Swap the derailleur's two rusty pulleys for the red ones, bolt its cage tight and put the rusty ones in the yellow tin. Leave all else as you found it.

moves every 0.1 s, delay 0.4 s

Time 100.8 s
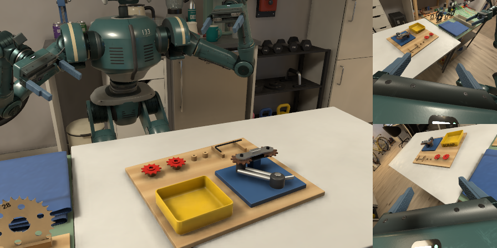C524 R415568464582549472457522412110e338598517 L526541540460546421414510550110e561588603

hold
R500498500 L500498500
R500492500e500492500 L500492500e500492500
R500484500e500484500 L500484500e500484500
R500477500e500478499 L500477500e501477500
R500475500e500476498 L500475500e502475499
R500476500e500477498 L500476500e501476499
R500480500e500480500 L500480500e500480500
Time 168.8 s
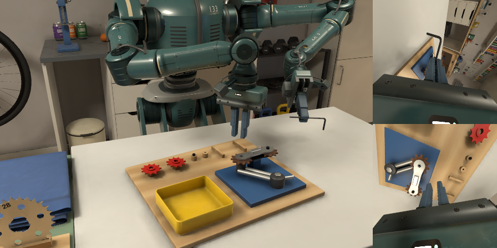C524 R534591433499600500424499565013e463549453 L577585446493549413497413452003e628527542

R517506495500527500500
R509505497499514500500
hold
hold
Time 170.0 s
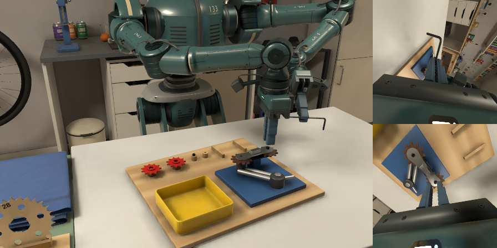C524 R549593429500600500500500600013e481548459 L577585446493548413497413452003e628527543

R500503500
R500502500
R500501500500500500487
R500500500
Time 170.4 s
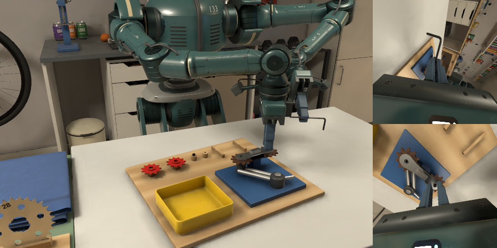C524 R549597429500600500511500599013e480550459 L577585446493548413497413452003e628527543

hold
hold
hold
hold
hold
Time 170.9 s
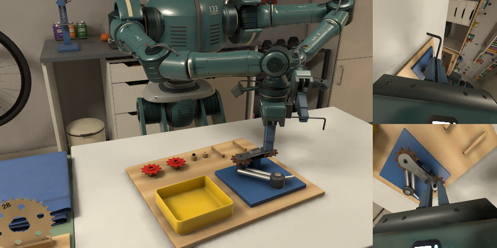C524 R549597429500600500511500599013e480550459 L577585446493548413497413452003e628527543

hold
hold
hold
R500500500500475500500
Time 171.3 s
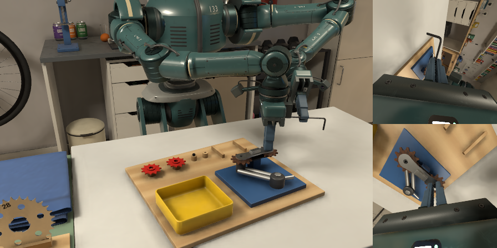C524 R549597429500600500511500599007e480550459 L577585446493548413497413452003e628527543

R500500500500450500500
R500500500500442501500
R500500500500441501500
R500500500500441500500
R500500500501441500500
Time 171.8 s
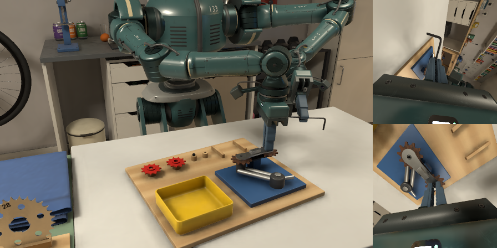C524 R549597429500600500475500597007e480549459 L577585446493548413497413452003e628527543

R500500500501441500500
R500500500500441500500
R500500500500441500500
R499500500500441500500
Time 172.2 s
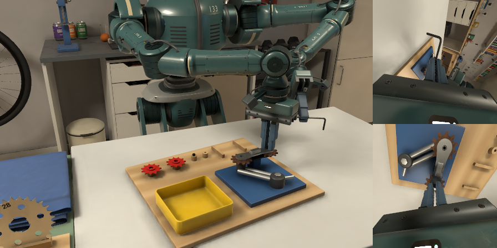C524 R549597429500600500409500541007e480547459 L577585446493548413497413452003e628527543

R499500500500441500500
R499500500500440500500e498502500
R499500500500440500500
R499500500500441500500
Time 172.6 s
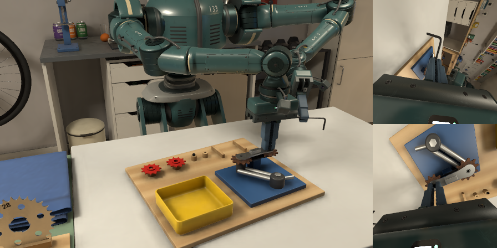C524 R549597429500600500411500455007e480545458 L577585446493548413497413452003e628527543

R499500500500441500500
R499500500500441501500
R499500500500441501500
R499500500501440501500
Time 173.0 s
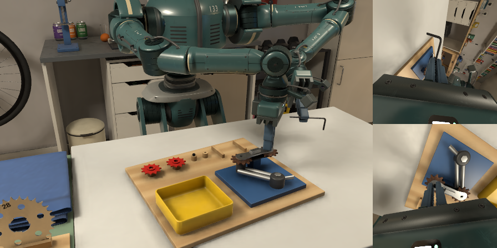C524 R549597429500600500480500402007e479545458 L577585446493548413497413452003e628527543

R499500500501441500500
R499500500500442500500
R499500500500441500500
R499500500500441501500
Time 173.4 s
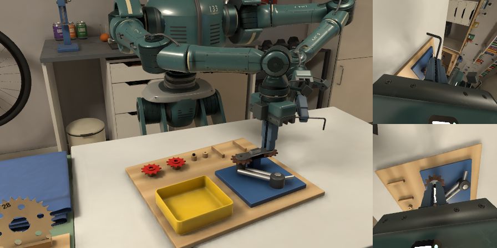C524 R549597429500600500565500424007e479543458 L577585446493548413497413452003e628527543

R499500500500441501500
R499500500500441500500
R499500500500441500500
R499500500500445501500
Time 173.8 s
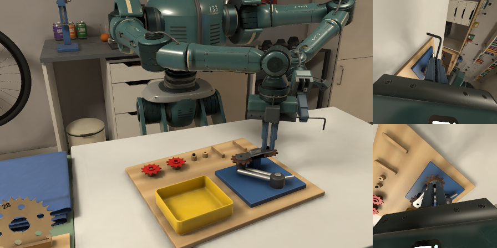C524 R549597429500600500600500502007e479542458 L577585446493548413497413452003e628527543

R500500500500465501500
hold
R500500500500498500500
hold
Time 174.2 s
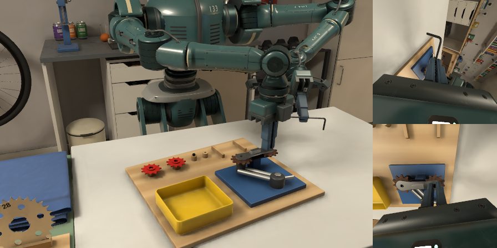C524 R549597429500600500563500578007e479541457 L577585446493548413497413452003e628527543

hold
R500500500500525500510
R500500500500550500507
R500500500500559500500
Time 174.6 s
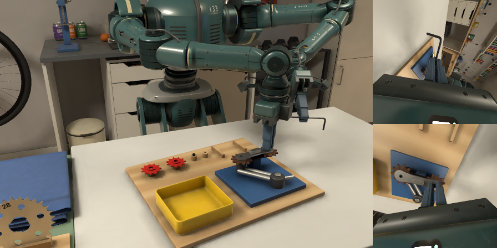C524 R549597429500600500554500584007e479541458 L577585446493548413497413452003e628527542

R500500500500560500500e499505501
R500500500500560500500
R500501500500559500500
R500500500500559500500
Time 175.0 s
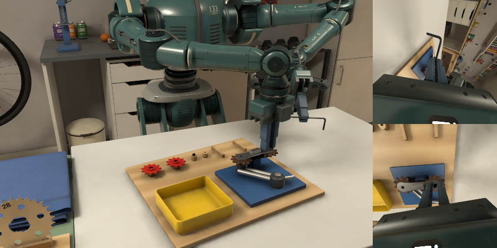C524 R549597429500600500591500540014e479541458 L577585446493548413497413452003e628527542

R500500500500560500500
R500500500499560500500
R500500500499560500500
R500500500500559500500
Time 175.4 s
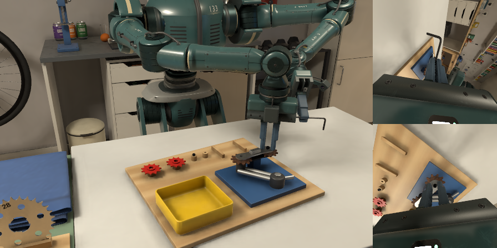C524 R549597429500600500588500453014e480543458 L577585446493548413497413452003e628527542

R500500500500559500500
R500500500500559500500
R500500500500558500500e500506501
R500500500500559500500
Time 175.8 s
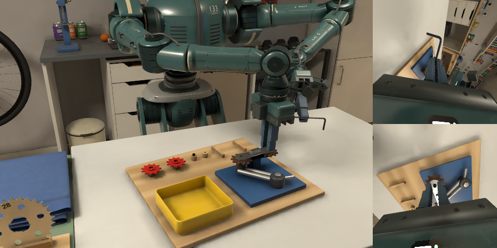C524 R549597429500600500518500402014e479544458 L577585446493548413497413452003e628527542

R500500500500560500500
R500499500499560500500
R500500500499560500500
R500501500500560500500
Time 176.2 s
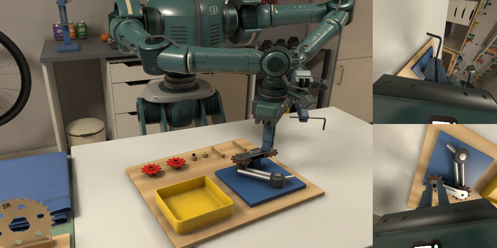C524 R549597429500600501435500424014e480546458 L577585446493549413497413452003e628527543

R500500500500558500500
R501500500500559500500
R501500501500559500500
R500500500500560500500
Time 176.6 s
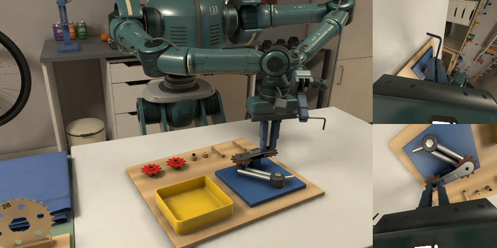C524 R549597429500600500400500504014e480547458 L577585446493548413497413452003e628527543

R500500500500551500486
R500500500500510500500
R500500500500465500500
R500500500500445500500e500500500
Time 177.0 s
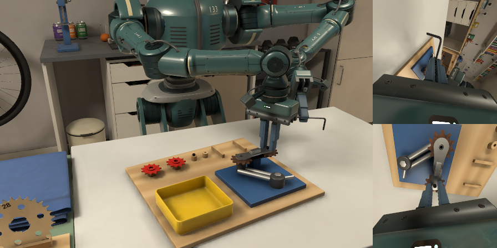C524 R549597429500600500441500581014e480548459 L577585446493548413497413452003e628527543

R500500500500440500500
R500500500500441500500
R500500500500440500500
R500500500500440500500
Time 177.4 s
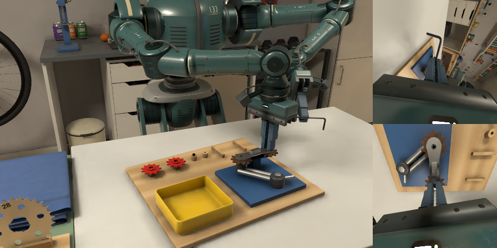C524 R549597429500600500421500561007e480548459 L577585446493548413497413452003e628527543

R499500500500441500500
R499500500500442501500
R499500500500441501500
R499500500500441500500
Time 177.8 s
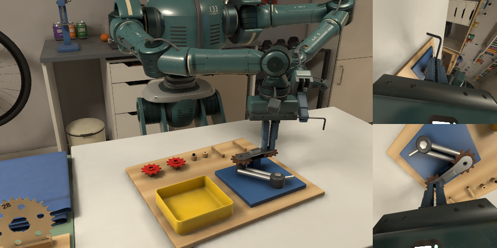C524 R549597429500600500403500475007e480546458 L577585446493548413497413452003e628527543

R499500500500441500500
R499500500500440501500
R499500500500441501500
R499500500501441500500
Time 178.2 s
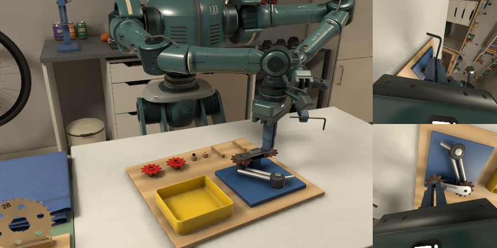C524 R549597429500600500458500409007e479545458 L577585446493548413497413452003e628527543

R499500500501441500500
R499500500500441501500
R499500500500441501500
R499500500500441500500
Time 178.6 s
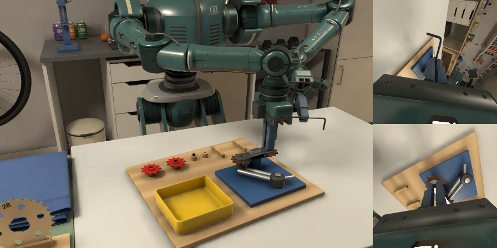C524 R549597429500600500545500411007e479543458 L577585446493548413497413452003e628527543

R499500500500440500500
R499500500500441500500
R499500500500440501500
R499500500500441501500
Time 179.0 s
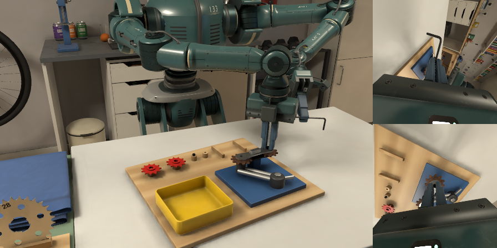C524 R549597429500600500598500480007e479542457 L577585446493548413497413452003e628527543

R499500500500445500500
R500500500500465500500
R500500500500488501500
hold
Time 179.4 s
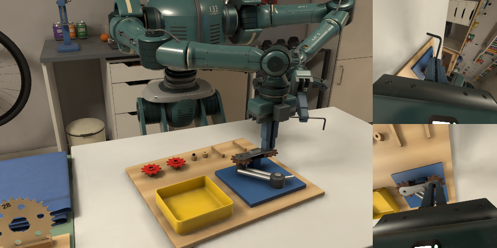C524 R549597429500600500577500563006e479541457 L577585446493548413497413452003e628527543

hold
R500500500500525500510e499505501
R500500500500550500507
R500501500500559500500
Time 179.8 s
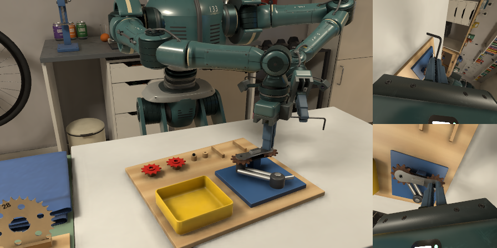C524 R549597429500600500554500584006e479541457 L577585446493548413497413452003e628527543

R500500500500559500500
R500500500500560500500
R500500500500559500500
R500500500500559500500
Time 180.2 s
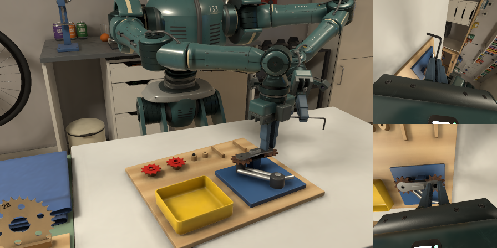C524 R549597429500600500592500540013e479542458 L577585446493548413497413452003e628527542

R500500500499560500500
R500500500499560500500
R500500500500559500500
R500500500500560500500
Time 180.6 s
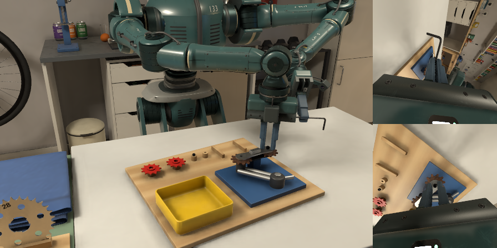C524 R549597429500600500589500454013e479543458 L577585446493548413497413452003e628527542

R500500500500559500500
R500500500500559500500
R500500500500559500500e500506501
R500500500499560500500
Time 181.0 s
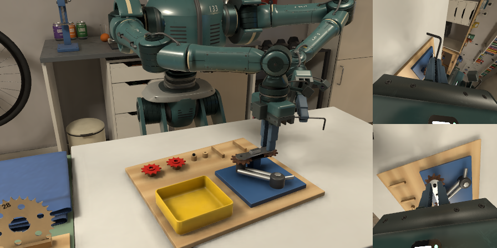C524 R549597429500600500518500402013e480543458 L577585446493549413497413452003e628527542

R500500500499560500500
R500500500500559500500
R500500501500560500500
R500500500500559500500
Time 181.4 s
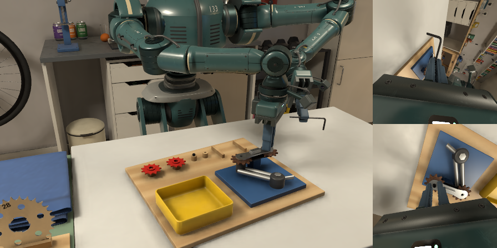C524 R549597429500600500434500425013e480545458 L577585446493549413497413452003e628527543

R501500500500559500500
R500500500500559500500
R500500500500560500500
R500500500500560500500
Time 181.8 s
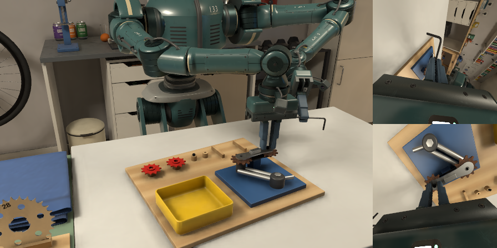C524 R549597429500600500400500504013e480546458 L577585446493548413497413452003e628527543

R500500500500552500486
R500500500500509500500
R500500500500465500500
R500500500500444500500e501500500
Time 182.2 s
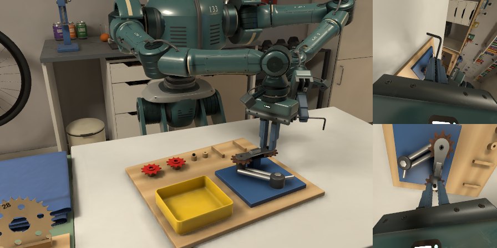C524 R549597429500600500441500581013e480547459 L577585446493548413497413452003e628527543

R500500500500441500500
R500500500500440500500
R500500500500441500500
R500500500500441500500
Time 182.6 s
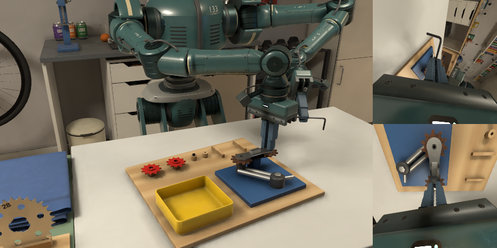C524 R549597429500600500421500561007e480547459 L577585446493548413497413452003e628527543

R500500500500441500500
R499500500500440500500
R499500500500440500500
R499500500500440500500
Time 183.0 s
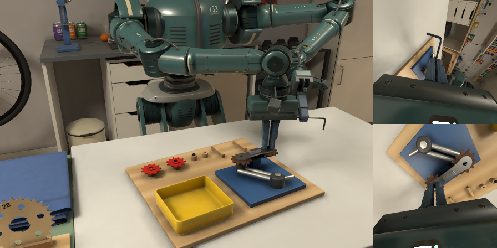C524 R549597429500600500403500477006e480546458 L577585446493548413497413452003e628527543

R499500500500441500500
R499500500500441500500
R499500500500441501500
R499500500500441501500
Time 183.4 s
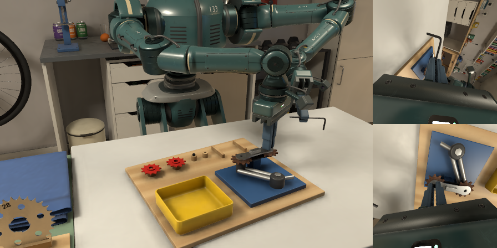C524 R549597429500600500469500405006e479544458 L577585446493548413497413452003e628527543

R499500500500441500500
R499500500501441500500
R499500500501440501500
R499500500500441501500
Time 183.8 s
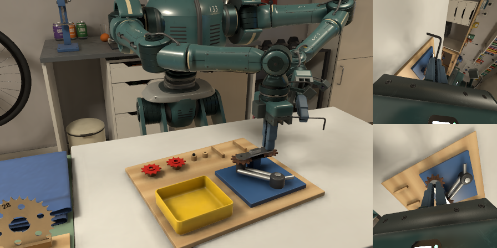C524 R549597429500600500545500411006e479543458 L577585446493548413497413452003e628527543

R499500500500442500500
R499500500500442500500
R499500500500440500500
R500500500500441500500
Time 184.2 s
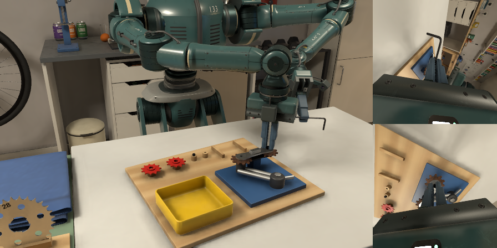C524 R549597429500600500598500480006e479542458 L577585446493548413497413452003e628527543

R500500500500444500500
R500500500500465500500
R500500500500488500500
hold
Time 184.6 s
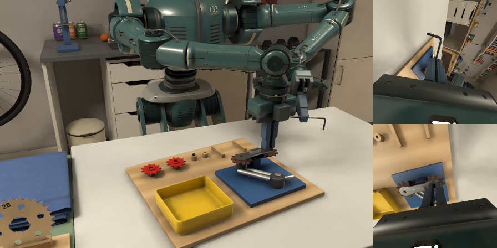C524 R549597429500600500577500563006e479541457 L577585446493548413497413452003e628527543

hold
R500500500500525500510
R500500500500550500507e500506501
R500500500500559500500
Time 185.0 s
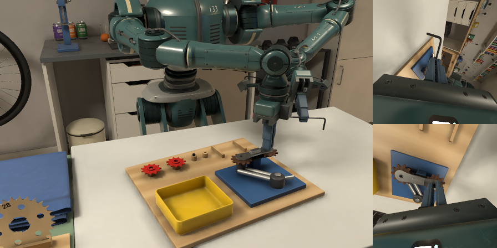C524 R549597429500600500554500584006e479541457 L577585446493548413497413452003e628527543

R500501500500560500500
R500500500500560500500
R500500500500559500500
R500500500500559500500
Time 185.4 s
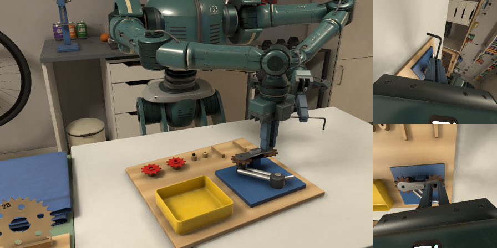C524 R549597429500600500591500541013e479542458 L577585446493548413497413452003e628527543

R500500500500560500500
R500500500500560500500
R500500500500559500500
R500500500499559500500
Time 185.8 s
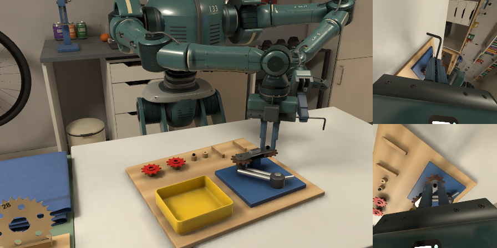C524 R549597429500600500588500453013e479543458 L577585446493548413497413452003e628527543

R500500500499558500500
R500500500500560500500
R500500500500560500500
R500500500500560500500
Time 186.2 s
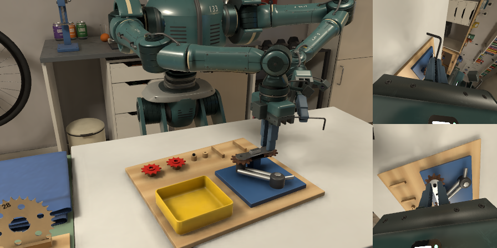C524 R549597429500600500519500402013e479544458 L577585446493548413497413452003e628527542

R500500500500558500500
R500500500500558500500e501506501
R500500500499560500500
R501500500499560500500
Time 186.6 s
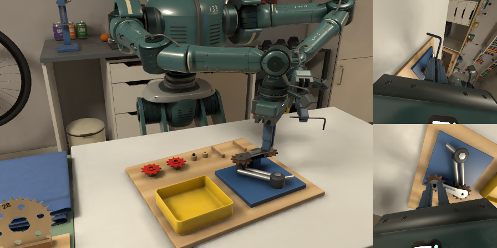C524 R549597429500600500434500425013e480544458 L577585446493548413497413452003e628527542

R500500500500559500500
R500500501500559500500
R500500500500559500500
R500500500500559500500
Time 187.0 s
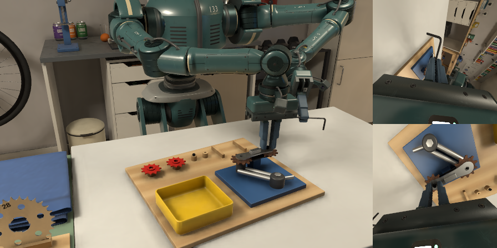C524 R549597429500600500400500504013e480546458 L577585446493549413497413452003e628527543

R500500500500552500486
R500500500500510500500
R500500500500466500500
R500500500500444500500
